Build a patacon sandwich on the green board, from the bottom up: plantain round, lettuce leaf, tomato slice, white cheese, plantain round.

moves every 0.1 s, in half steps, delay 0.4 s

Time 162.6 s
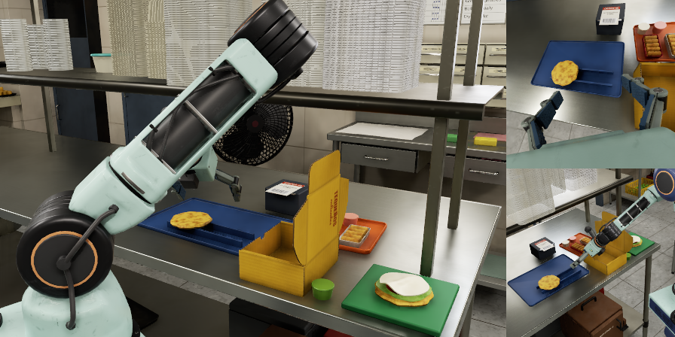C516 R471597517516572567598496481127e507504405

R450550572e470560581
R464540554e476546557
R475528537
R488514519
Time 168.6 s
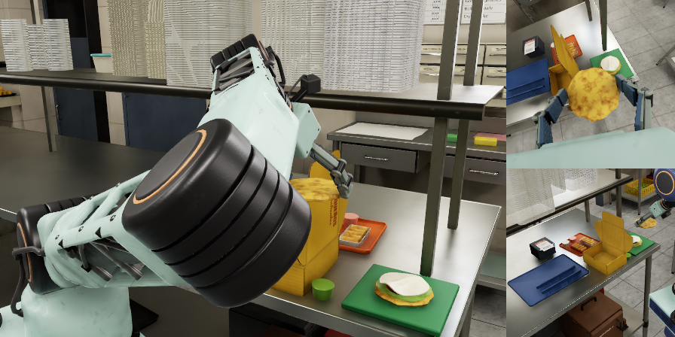C516 R529565439542573554579500439108e497528315

R571570537502510496500e553524549
R570572541502508496500e557538550
R569572543503508499500e554542552
R568574544502508501500e551544554
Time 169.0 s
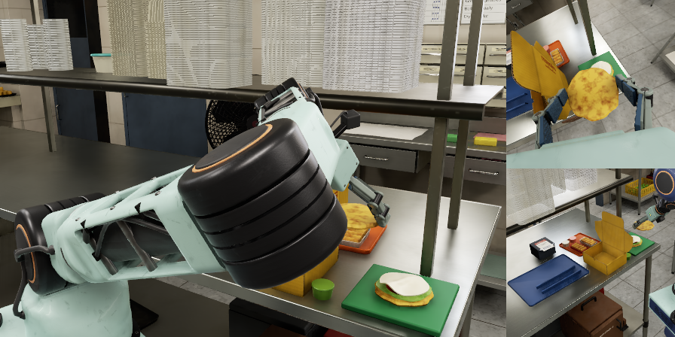C516 R547579445547573550572500431108e504529321

R566574544501506498500e547550553
R561568539501506498500e540548550
R548554531e529536543
R534538523e520528530
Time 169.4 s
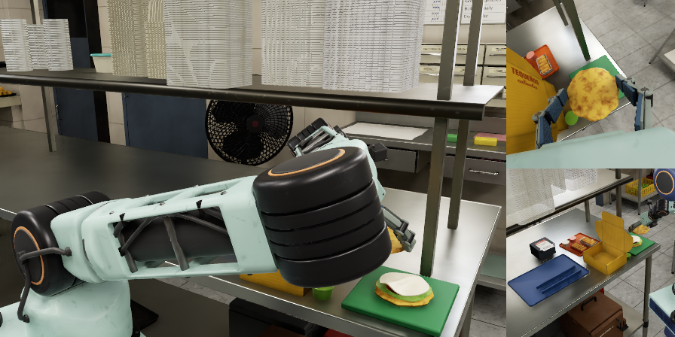C516 R562595453551572547568500427108e516535332

R519520512501502498500e512520518
hold
hold
hold
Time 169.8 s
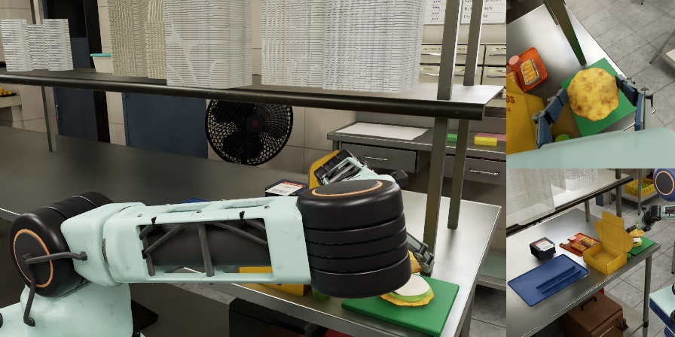C516 R574608461553572546565500424108e524545342

R507518505
R509536508
R508540508
R505530504e506524507
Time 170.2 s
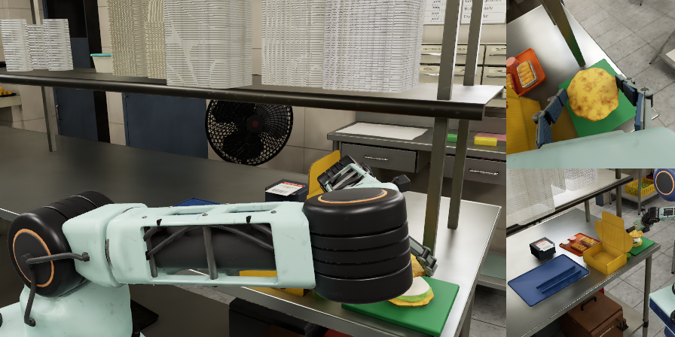C516 R575610462553571545565500424108e526547344

R502528501e505526504
R500526500
R500518500
R498508499
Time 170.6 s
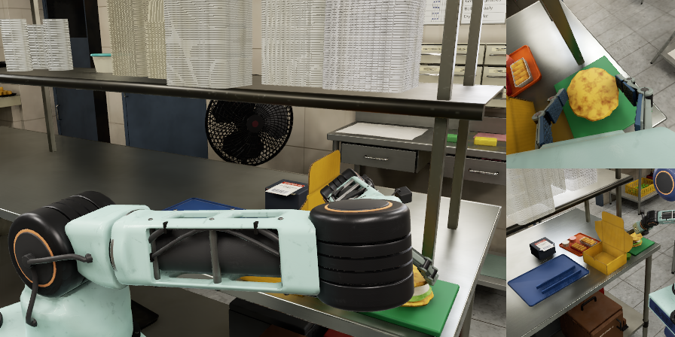C516 R576616463553571545565500424108e527550346

hold
hold
R498506499499500502522
hold
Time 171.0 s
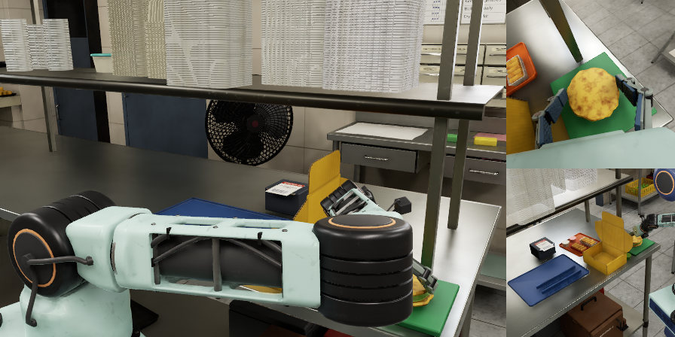C516 R577620463554571546565500424108e528554346

hold
R500500500
hold
hold
R498484499
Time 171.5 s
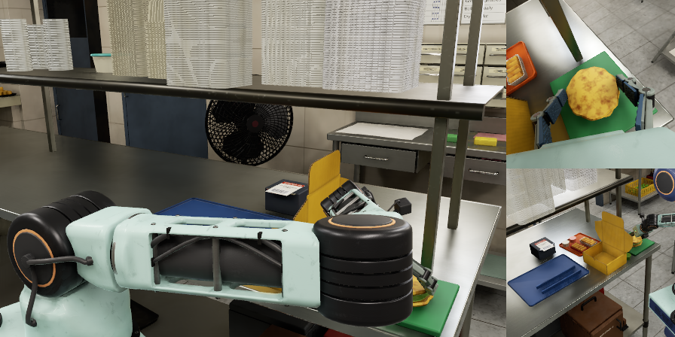C516 R577621463553571545565500424114e528554346

R497458497e494474493
R484438487500500500503e487460484
R467432471e476452464
R452436460500500500505e470454454
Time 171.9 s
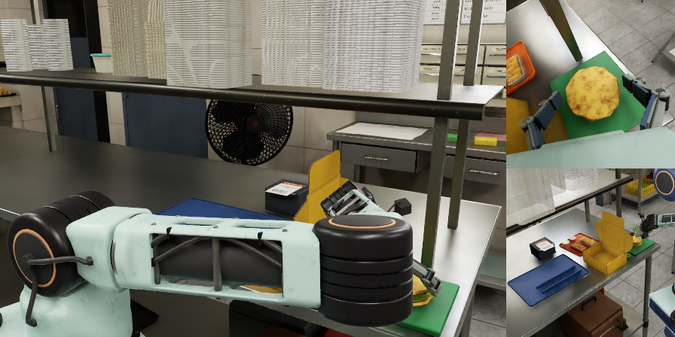C516 R577621463553572545565500424130e528554346

R444440452e463456449
R447452456e463462454
R459464463e469472465
R475478478e480482476
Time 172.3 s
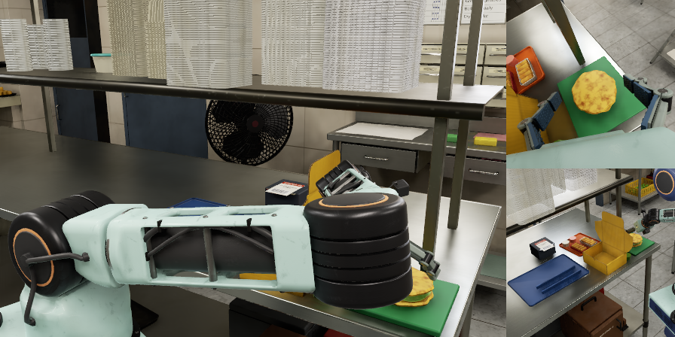C516 R573610460553571546565500424133e525547342

R491492492e492492492
R498498499e499498502
hold
hold
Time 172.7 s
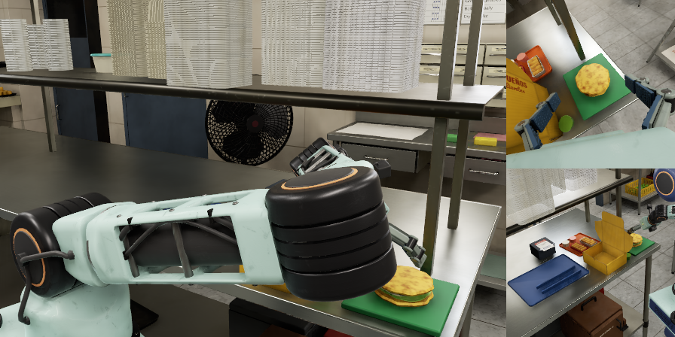C516 R562599451554571546565500424137e517539332

hold
hold
hold
hold
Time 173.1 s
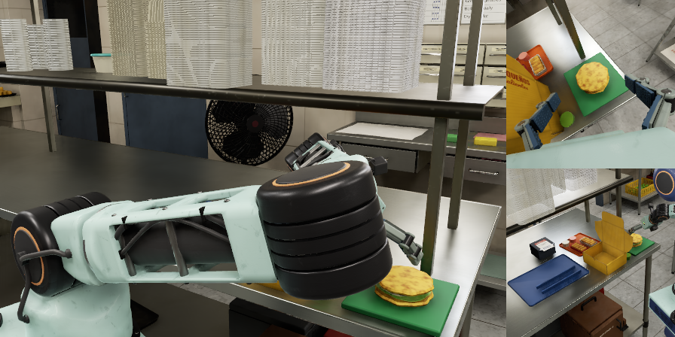C516 R561598450553571545565500424137e516538331

hold
hold
hold
hold
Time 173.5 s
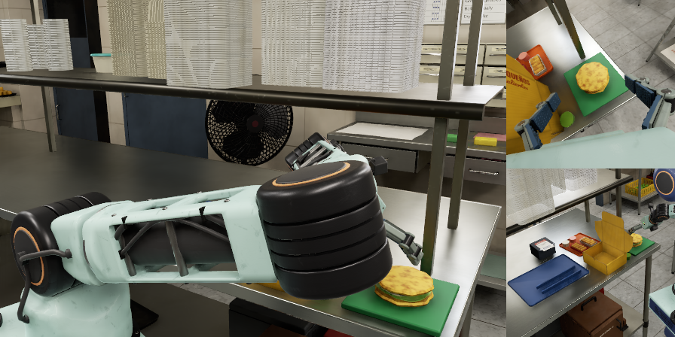C516 R561598450553572545565500424137e516538331

hold
hold
hold
hold
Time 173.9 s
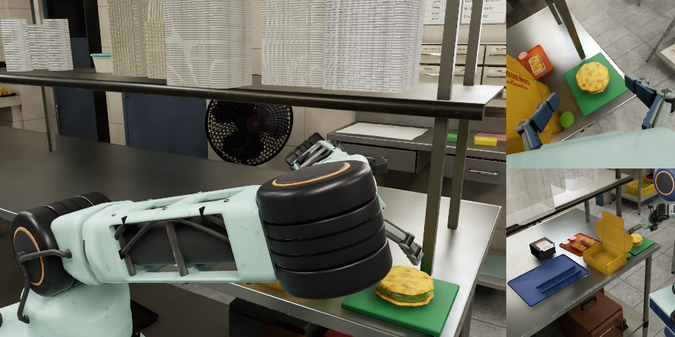C516 R561598450553572545565500424137e516538331

done
